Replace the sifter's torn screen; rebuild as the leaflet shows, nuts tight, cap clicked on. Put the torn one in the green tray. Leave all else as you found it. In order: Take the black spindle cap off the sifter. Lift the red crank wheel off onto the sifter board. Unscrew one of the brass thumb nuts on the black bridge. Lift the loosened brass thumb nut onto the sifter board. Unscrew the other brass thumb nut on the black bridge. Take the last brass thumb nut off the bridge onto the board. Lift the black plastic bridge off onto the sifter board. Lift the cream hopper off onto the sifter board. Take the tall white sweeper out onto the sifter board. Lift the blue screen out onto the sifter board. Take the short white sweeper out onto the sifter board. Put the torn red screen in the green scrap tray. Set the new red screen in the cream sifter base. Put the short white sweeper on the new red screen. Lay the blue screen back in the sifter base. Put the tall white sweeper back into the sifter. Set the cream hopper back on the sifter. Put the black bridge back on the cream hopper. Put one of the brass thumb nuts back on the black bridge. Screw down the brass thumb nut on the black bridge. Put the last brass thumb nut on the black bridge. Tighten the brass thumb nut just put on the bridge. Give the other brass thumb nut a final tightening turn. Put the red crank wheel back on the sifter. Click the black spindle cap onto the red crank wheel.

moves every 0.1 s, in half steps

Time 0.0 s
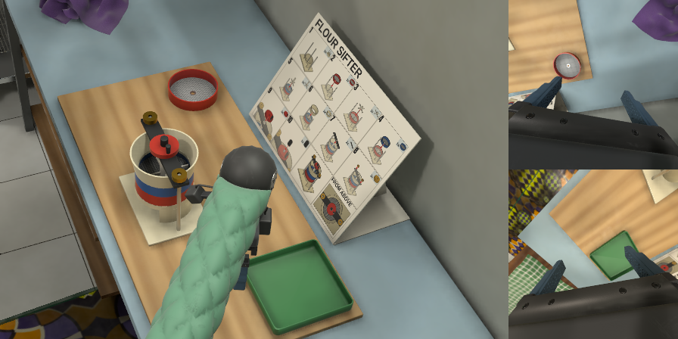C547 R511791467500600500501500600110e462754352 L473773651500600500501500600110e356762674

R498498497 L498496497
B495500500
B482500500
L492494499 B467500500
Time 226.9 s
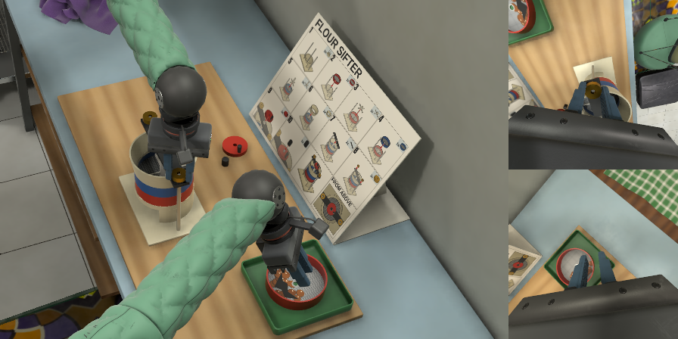C547 R543805469546588491481500402020e443741371 L482796518499600500400499507027e415723624

L499496498502516499500
L499498498502556499500
L499498498500594500500e516528495
L499498498500610500500
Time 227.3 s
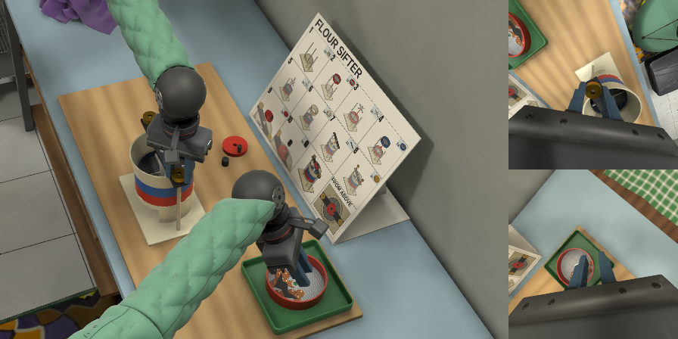C547 R542805469546588491481500402020e443741371 L482796518500600500406500534027e416726625

L499498498500614500500e516530495
L499498498500614500500
L499498498500614500500e515530496
L499498498500614500500
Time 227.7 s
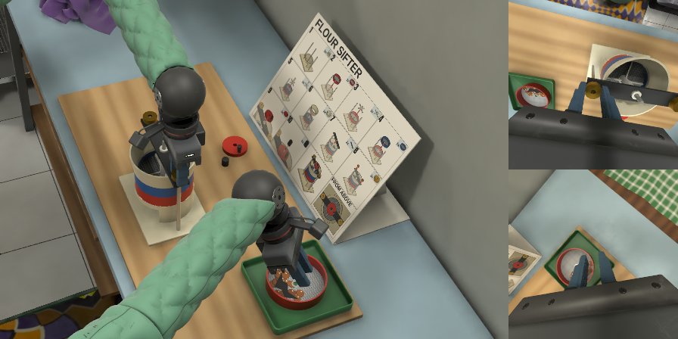C547 R543805469546588491481500402020e443741371 L482796518500600500473500596027e417731626

L498498497500612500500e514526495
L498498497500610500500
L498498497500614500500e514526495
L498498497500612500500
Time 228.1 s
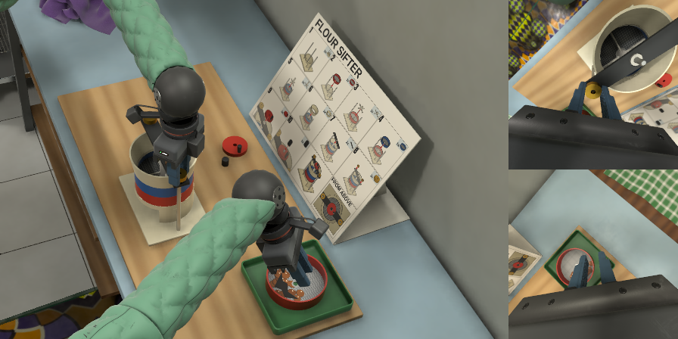C547 R543805469546588491481500402020e443741371 L482797518500600500553500585027e417735627

L498498497500614500500e514524492
L498498497500614500500
L498498497500612500500e512524493
L498498497500612500500
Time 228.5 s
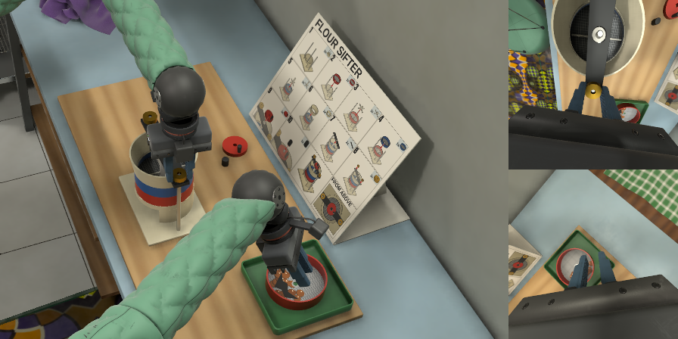C547 R543805469546588491481500402020e443741371 L482797518500600500598500518027e418739627

L498498497500614500500e512524493
L498498497500614500500
L498498497500612500500e512524493
L498498497500612500500
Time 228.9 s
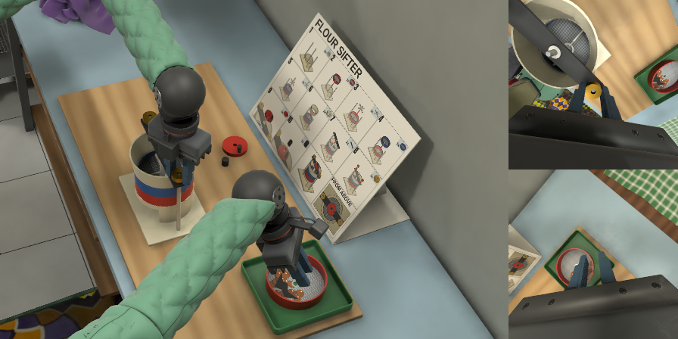C547 R543805469546588491481500402020e443741371 L483797518500600500579500438027e419743628

L498498497500612500500e513520490
L498498497500612500500
L498498497500614500500e511518492
L498498497500610500500
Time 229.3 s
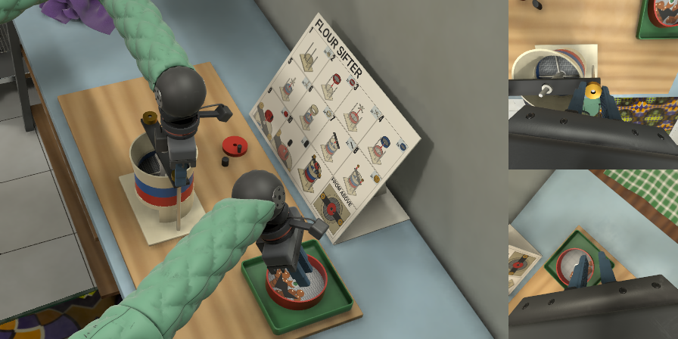C547 R543805469546588491481500402020e443741371 L483797518500600500507500400027e420746628

L498498497500612500500e511520492
L496498498500612500500
L496498498500598500500e510518493
L496498498500556500500
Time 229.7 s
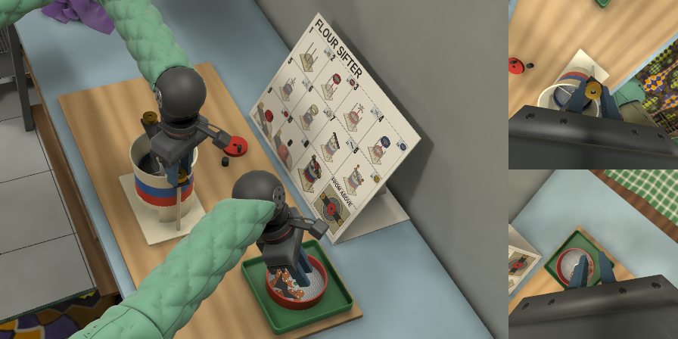C547 R543805469546588491481500402020e443741371 L483797518500600500433500426027e420749628

hold
hold
L496498498500500500511
hold
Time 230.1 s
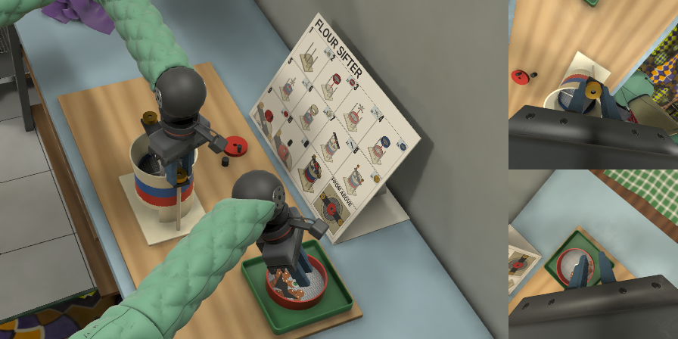C547 R543805469546588491481500402020e443741371 L483797518500600500427500432028e420749628

hold
hold
L499496498500498500500
L500496497500466500500
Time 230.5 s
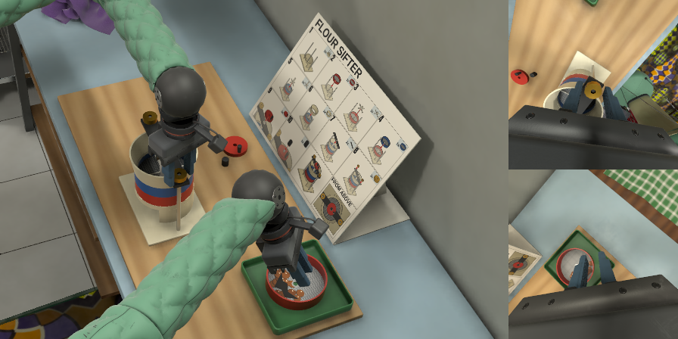C547 R543805469546588491481500402020e443741371 L482797518500600500429500429038e420749628

L499496496500422500500e509496488
L498496497500396500500
L496496498502388499500e506492491
L497498500502386499500
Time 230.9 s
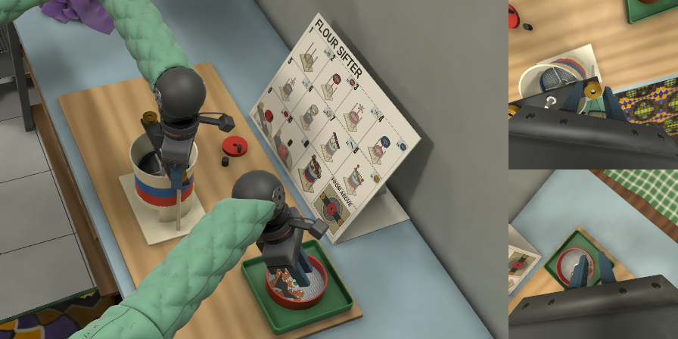C547 R543805469546588491481500402020e443741371 L482797518500600500488500401038e420747628

L499496498500388500500e506490491
L499496498500388500500
L498496497500390500500e506490491
L498498497500390500500
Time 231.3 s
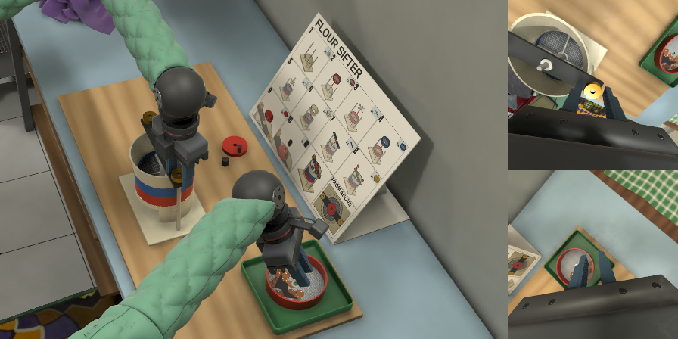C547 R543805469546588491481500402020e443741371 L483797518500600500573500432038e419744628

L497496500500388500500e504490492
L497496500500388500500
L498494497500388500500e506490491
L498498497500388500500
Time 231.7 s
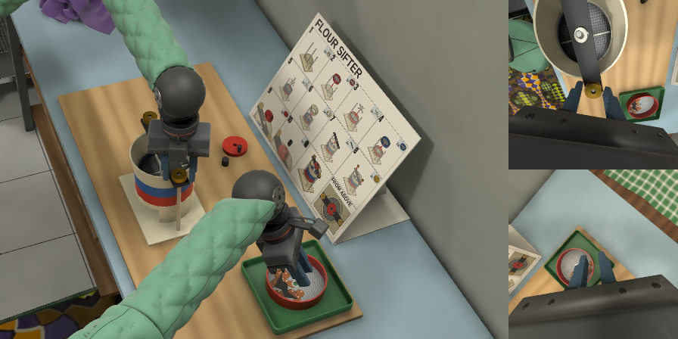C547 R543805469546588491481500402020e443741371 L483797518500600500600500508038e418740627

L499496498500388500500e506488488
L499498498500386500500
L498496497500390500500e506486488
L496496498501388502500
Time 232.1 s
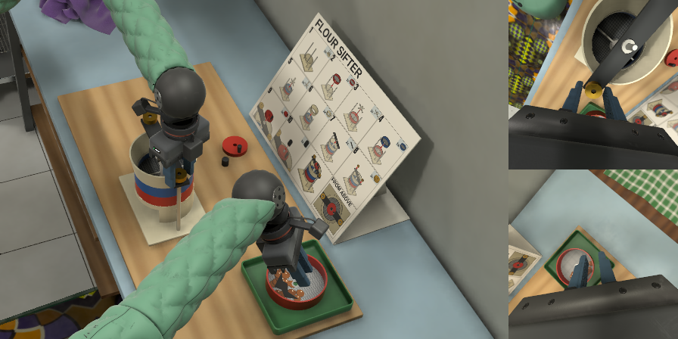C547 R543805469546588491481500402020e443741371 L483797518500600500560500580038e418736627

L497496500500388500500e506488488
L497498500500388500500
L497496500500388500500e504486489
L498496497500390500500
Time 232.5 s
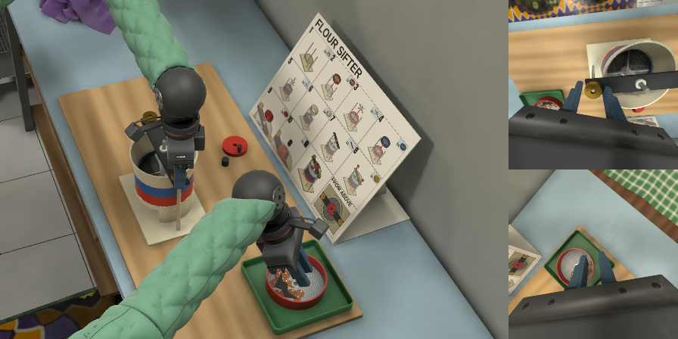C547 R543805469546588491481500402020e443741371 L483797518500600500480500598038e417732626

L498496497500390500500e506486485
L498496497500422500500
L499496498502466499500
hold
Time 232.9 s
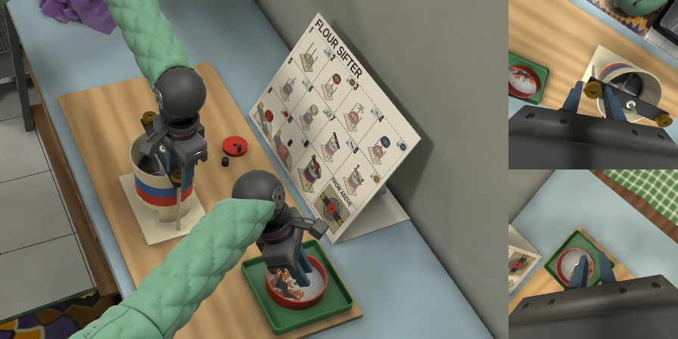C547 R543805469546588491481500402020e443741371 L483797518500600501439499579038e416729625

L498496497500500500462
L498496497
hold
hold
L498498497500502500500
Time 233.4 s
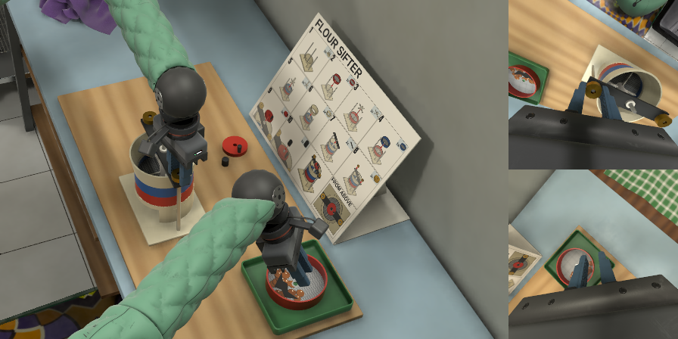C547 R542805469546588491481500402020e443741371 L483797518500600500439499579027e416729625

L498498497500532500500
L498498497500572500500e512520496
L498498497500598500500
L498498497500604500500e513528498
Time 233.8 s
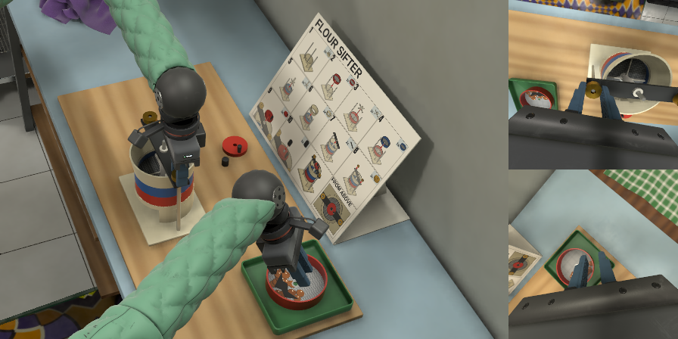C547 R543805469546588491481500402020e443741371 L483797518500600501479499598027e417732626

L498498497500604500500
L498498497500602500500e512524496
L498498497500602500500
L498498497500604500500e510522497
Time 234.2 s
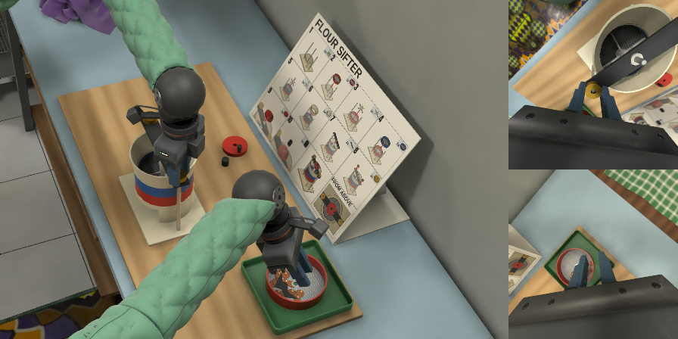C547 R543805469546588491481500402020e443741371 L483797518500600501552499585027e418736627

L498498497498606501500
L498498497498604501500e510524497
L498498497500602500500
L498498497500604500500e512524493
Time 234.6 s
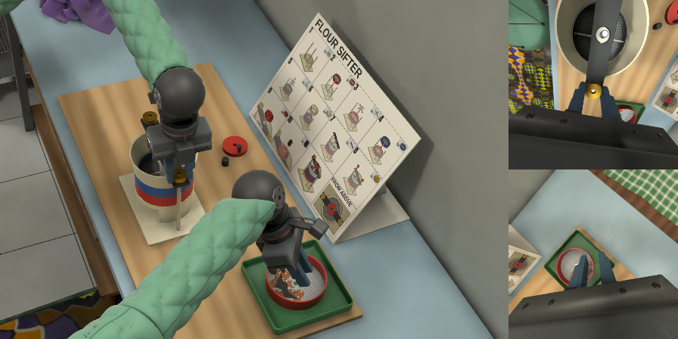C547 R543805469546588491481500402020e443741371 L482797518501600500597499525027e418739627

L498498497500604500500
L498498497500604500500e512524493
L498498497500602500500
L498498497500604500500e511518492
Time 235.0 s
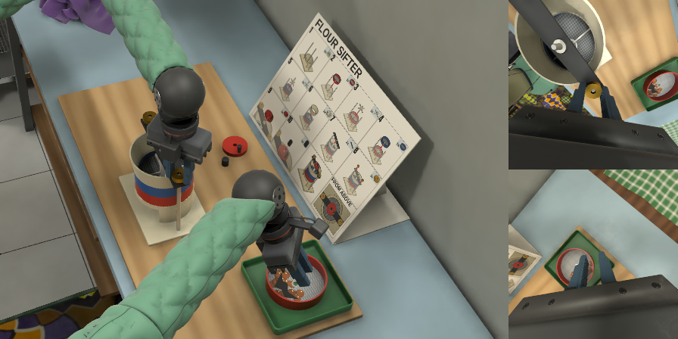C547 R543805469546588491481500402020e443741371 L482797518501600500587499451027e419743628

L498498497501606502500
L498498497500606500500e511520492
L499498498500584500500
L499498498500480500500
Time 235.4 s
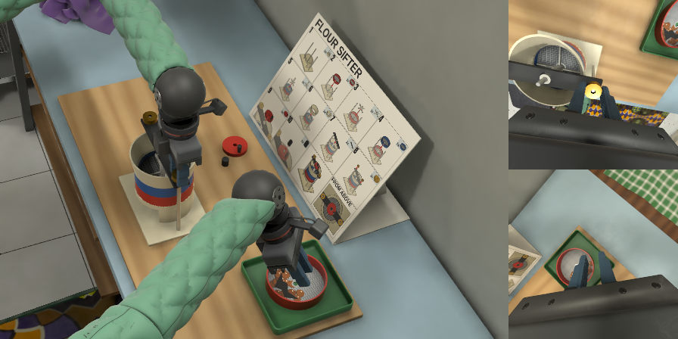C547 R543805469546588491481500402020e443742371 L482797518500600500534500406028e419745628

hold
hold
hold
hold
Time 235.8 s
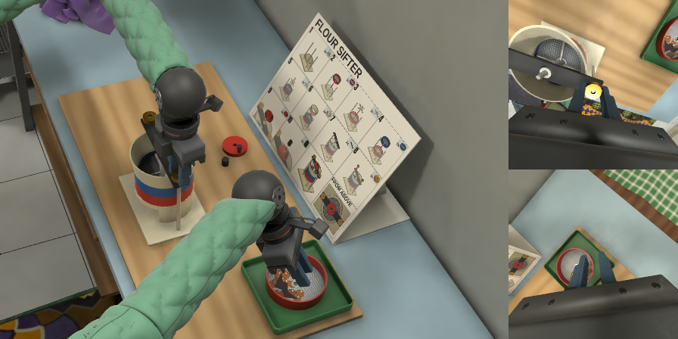C547 R543805469546588491481500402020e443742371 L483797518500600500552500415027e420745628

L496496498500496500515
hold
hold
L498496497
